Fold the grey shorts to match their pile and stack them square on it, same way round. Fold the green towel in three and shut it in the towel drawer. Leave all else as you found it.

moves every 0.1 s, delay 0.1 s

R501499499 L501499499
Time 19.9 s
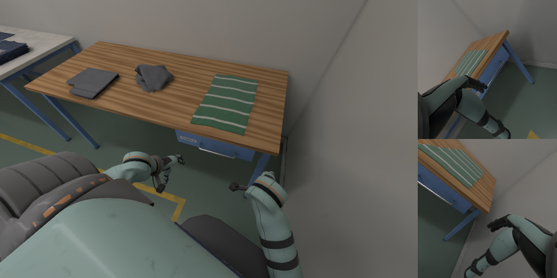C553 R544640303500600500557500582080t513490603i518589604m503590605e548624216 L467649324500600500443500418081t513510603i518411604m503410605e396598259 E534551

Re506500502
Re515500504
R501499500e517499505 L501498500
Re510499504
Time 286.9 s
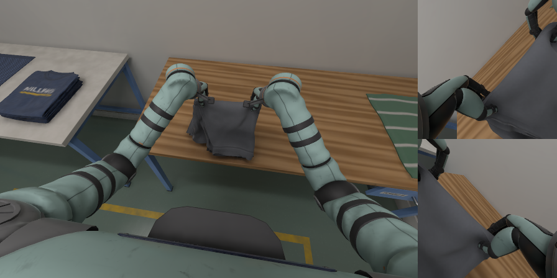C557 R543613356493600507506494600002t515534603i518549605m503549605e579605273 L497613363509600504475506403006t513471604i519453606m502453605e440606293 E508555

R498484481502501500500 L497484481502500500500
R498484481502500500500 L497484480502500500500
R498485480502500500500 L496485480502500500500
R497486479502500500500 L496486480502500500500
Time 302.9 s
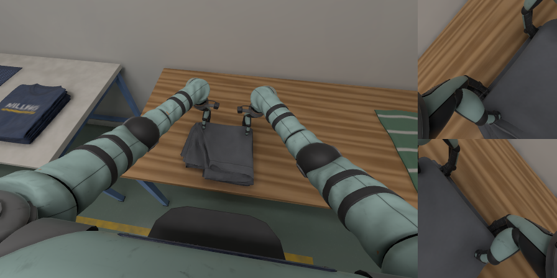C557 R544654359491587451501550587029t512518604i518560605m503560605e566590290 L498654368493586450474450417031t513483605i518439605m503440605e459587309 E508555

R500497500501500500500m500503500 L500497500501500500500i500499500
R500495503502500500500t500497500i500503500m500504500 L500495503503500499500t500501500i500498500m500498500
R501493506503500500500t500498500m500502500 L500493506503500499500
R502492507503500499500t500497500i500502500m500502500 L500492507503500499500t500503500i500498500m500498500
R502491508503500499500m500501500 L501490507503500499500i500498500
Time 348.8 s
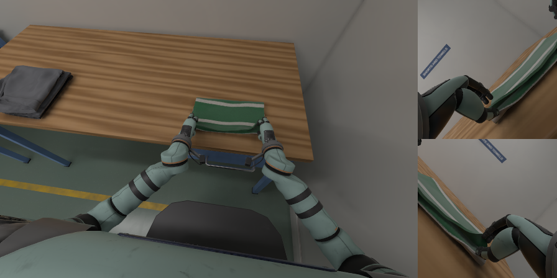C561 R550637337502577563503437577018t513524604i518555605m504555605e585620227 L487637343512578562486563424018t513476605i518445605m503445605e421620250 E508555

R498499486496500500500t500499500i500502500m500502500 L498498488496500501500t500502500i500498500m500498500
R498498486496500500500t500499500 L498498488496500501500
R499496486497500500500t500498500i500503500m500502500 L497497489497500501500t500502500i500498500m500498500
R499495486497500500500 L497495489497500500500t500502500m500498500
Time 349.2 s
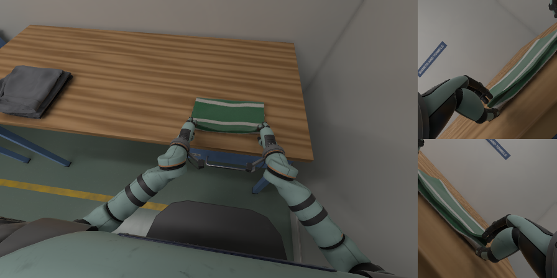C561 R549636330502582557503443582021t513523604i518556605m504556605e586619224 L486636337511582556484557420021t513478605i518444605m503444605e420620247 E508555

R498494485497500500500t500497500i500502500m500502500 L498493489497500500500t500502500i500498500m500498500
R498493484497500500500 L498493489497500501500t500502500
R499493485497500500500e504498493 L498493489m500499500
R499495491 L499495493499500500500
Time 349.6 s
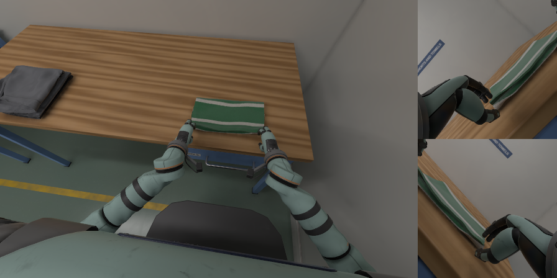C561 R548634324502584554503446584025t512520604i518558605m504558605e587619219 L485634332510584553484554417025t512479605i518442605m503442605e419620244 E508555

hold
hold
hold
B495500500
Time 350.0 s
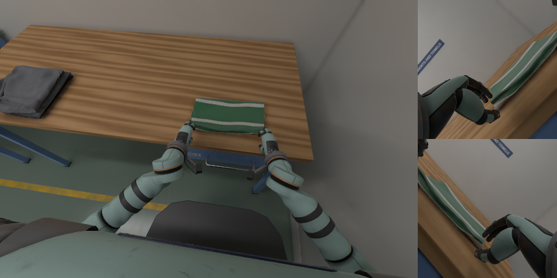C561 R548634322502585553503447585026t512520604i518558605m504559605e588619218 L485634331510585552484553417026t512480604i518441605m503441605e418620243 E508555

B483500499
B469500498
B459500498
B458500498
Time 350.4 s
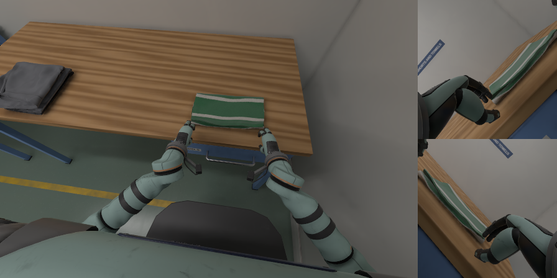C561 R548634321502585552503447585026t512520604i518558605m504559605e588618218 L485634329510585552484553417026t512480604i518441605m503441605e418619243 E508555

L499498498 B467500498
B482500499
hold
hold
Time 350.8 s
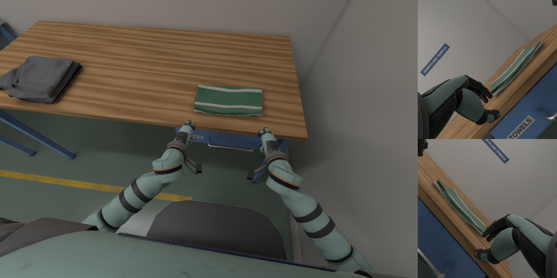C560 R548633324502584554503446584026t512520604i518558605m504559605e588619223 L485633333510584553484554418026t512480605i518441605m503441605e419620248 E508555

hold
hold
hold
hold
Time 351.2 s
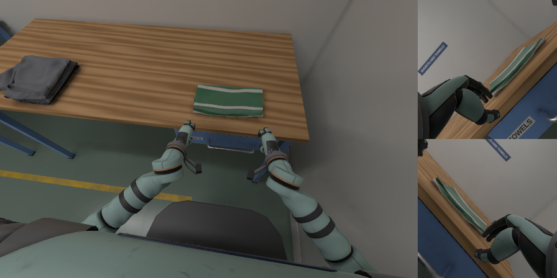C561 R548634322502585553503447585026t512520604i518558605m504559605e588619218 L485634331510585552484553417026t512480605i518441605m503441605e418620243 E508555

hold
hold
hold
R491507498500501500500i500501500m500501500
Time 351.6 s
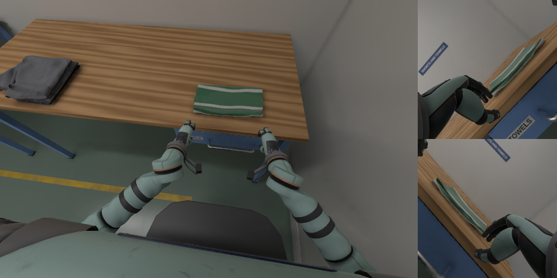C561 R548634322502585553503447585026t512520604i518558605m504559605e588619218 L485634331510585552484553417026t512480605i518441605m503441605e418620243 E508555

R482515496500502500500t500499500
R480517496500503500500i500501500m500501500
R481517497500503500500i500501500m500501500
R484516499500502500500t500499500m500501500
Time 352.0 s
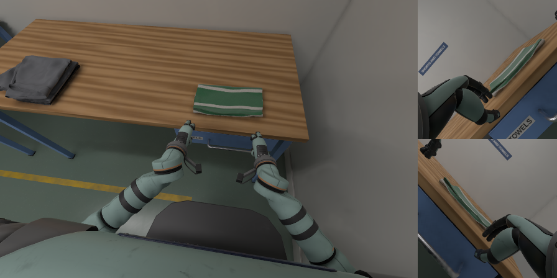C560 R542640322503585553505447585027t512519604i518559605m503559605e580621217 L485634331510585552484553417026t512480605i518441605m503441605e418620243 E508555

R486516500500502500500
R488516500500502500500e486503502
R489516500500502500500e493502506
R490515501500503500500e497501509
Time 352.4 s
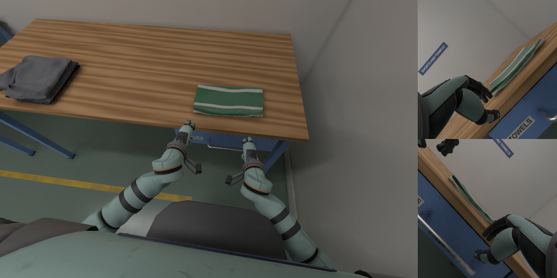C561 R535649322505585552508447585029t512519604i518560605m503560605e572623217 L485634331510585552484553417026t512480605i518441605m503441605e418620243 E508555

R491514502e494501508
R492514502500502500500e491501505
R494512502500502500500
R497506501
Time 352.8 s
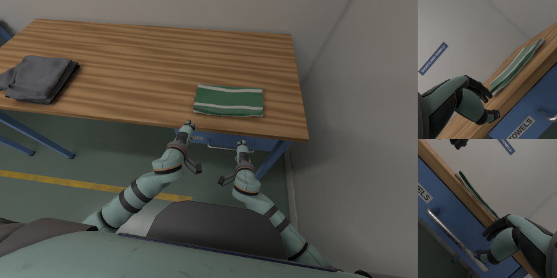C561 R531656323507585552512447584029t512518604i518560605m503560605e569623220 L485634331510585552484553417026t512480605i518441605m503441605e418620243 E508555

hold
hold
hold
R501505503
R501512506
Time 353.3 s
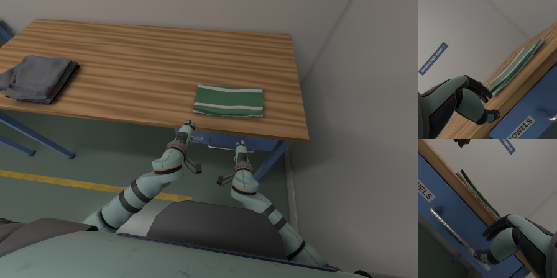C561 R531657324507585552512447584029t512518604i518560605m503560605e568623221 L485634331510585552484553417026t512480605i518441605m503441605e418620243 E508555

R501514507
R501513507
R501510506
R501507504t501501500i500501500
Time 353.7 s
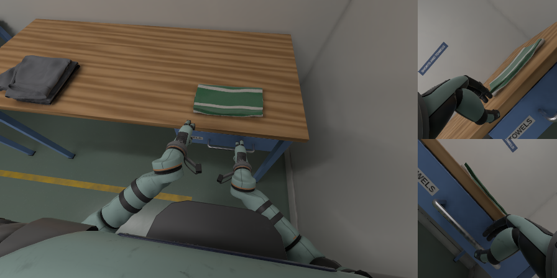C561 R531663327508585552512447584029t512518604i518560605m503560605e567623225 L485634331510585552484553417026t512480605i518441605m503441605e418620243 E508555

R501506503i500499500m500499500
R501506504i500501500m500499500
R501506504t500505500i500498500
R501506503t499500500i500499500
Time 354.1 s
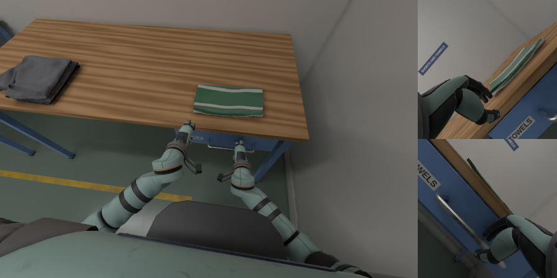C561 R532667329508585552512447584028t513519604i518560605m503560605e567623227 L485634331510585552484553417026t512480605i518441605m503441605e418620243 E508555

R500503502t500499500
Rt500498500
hold
Rt500503500i500498500m500497500
Ri500499500m500499500
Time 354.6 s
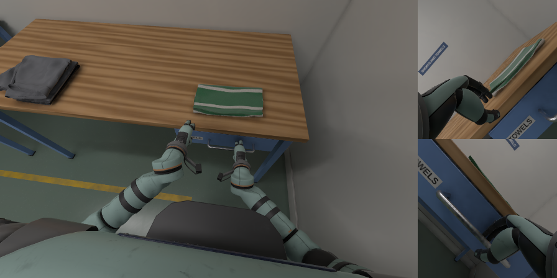C561 R532669330507585552512447584027t513520604i518559605m503559605e566623229 L485634331510585552484553417026t512480605i518441605m503441605e418620243 E508555

Rt501514497i500492499m500496499
Rt500501500i500499500m500499500
Rt501510497i500494498m500496499
Rt500495501i500502500m500500501
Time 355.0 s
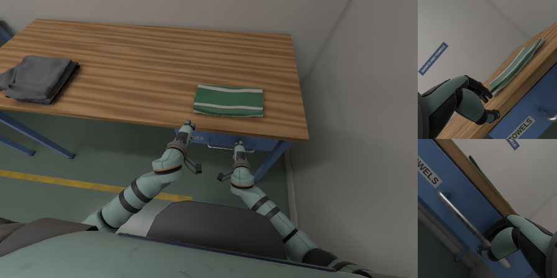C561 R532669330507585552512447584013t513529603i518553604m504555605e566623229 L485634331510585552484553417026t512480605i518441605m503441605e418620243 E508555

Rt500498501i500500501m500498500
Rt500497501i500502501m500501500
Rt501510498i500494499m500496499
Rt500501500i500497500m500497500
Rt500509497i500494498m500497499
Rt501517493i499489496m500494498
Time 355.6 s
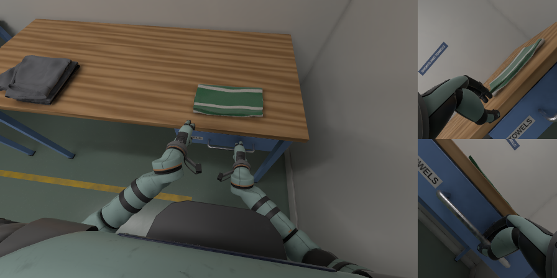C561 R532669330507585552512447584009t514530603i518551605m504553605e566623229 L485634331510585552484553417026t512480605i518441605m503441605e418620243 E508555

Rt502520491i499487495m500493497
Rt503522490i499487495m500493498
Rt503522489i500487494m500495498
Rt503523488i500486494m500494498
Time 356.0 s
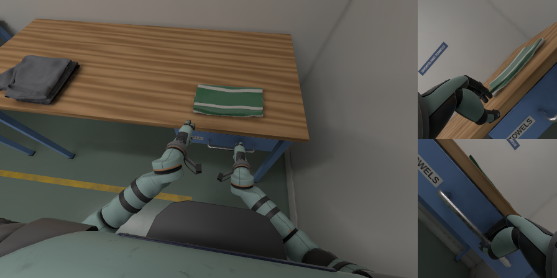C561 R532670330508585552512447584000t514534602i516546603m503548603e566623229 L485634331510585552484553417026t512480605i518441605m503441605e418620243 E508555

Rt503523488i500486494
Ri499486494m501494498
Rt503524487i500485493
hold
Ri502485493
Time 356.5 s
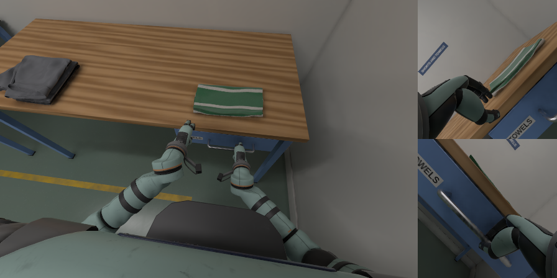C561 R532670330507585552512447584000t513535602i514545603m504546603e566623229 L485634331510585552484553417026t512480605i518441605m503441605e418620243 E508555

hold
hold
hold
Rt502525487i496487494
